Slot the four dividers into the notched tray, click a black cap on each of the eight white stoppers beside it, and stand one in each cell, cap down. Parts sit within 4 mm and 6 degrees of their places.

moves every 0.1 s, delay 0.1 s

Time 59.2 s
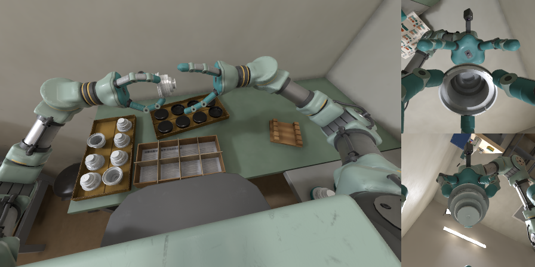C554 R488567338402500481519500402142t500418646i570541647m429541647e603585311 L470567334598500519481500598061t500538646i533480646m467480646e380598268

Rt500512501i494496500m507496500
Rt500514500i490494499m511494500
Rt500512500i491495500m510494500
Rt500507499i491495499m510495499
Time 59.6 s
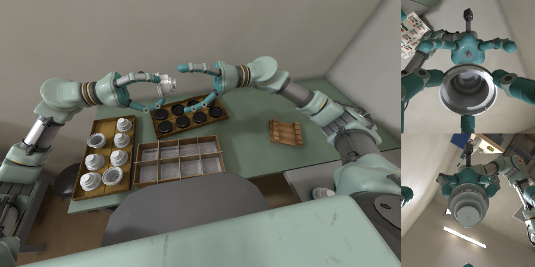C554 R488567338402500481519500402131t500428647i564537647m436537647e603585311 L470567334598500519481500598061t500538646i533480646m467480646e380598268

Rt500505500i490494500m510494500
Rt500505500i490494500m510494500
Rt500505500i490494500m511494500
Rt500507500i490494500m510494500
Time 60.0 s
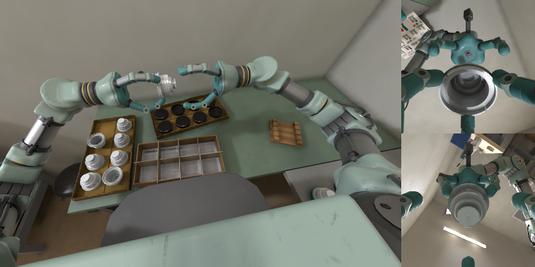C554 R488567338402500481519500402104t500437647i551529647m450529647e603585311 L470567334598500519481500598061t500538646i533480646m467480646e380598268

Rt500508500i490494500m510494500
Rt500508500i490494498m510494496
Rt500508500i490494493m510494492
Rt500508500i490494490m511494488
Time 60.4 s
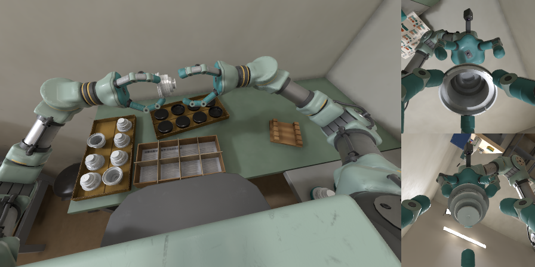C554 R488567338402500481519500402078t500446647i539522645m463521644e603585311 L470567334598500519481500598061t500538646i533480646m467480646e380598268

Rt500509500i489494489m509495490
Rt500512493i496498494m504498494
Rt500512490i496498496m503498498
Rt500512487
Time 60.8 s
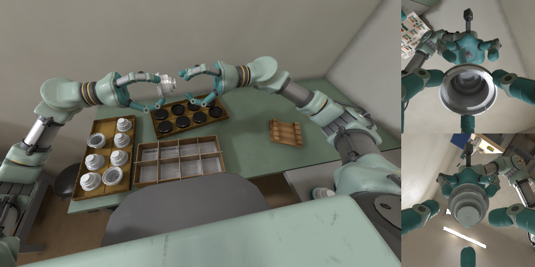C554 R488567338402500481519500402055t500457645i528516635m473516633e603585311 L470567334598500519481500598061t500538646i533480646m467480646e380598268

Rt500510495i497498498m503498499
Rt500509499i486492493m513492493
Rt500497502i499500500m500500499
Rt500498497i503502501m497502501
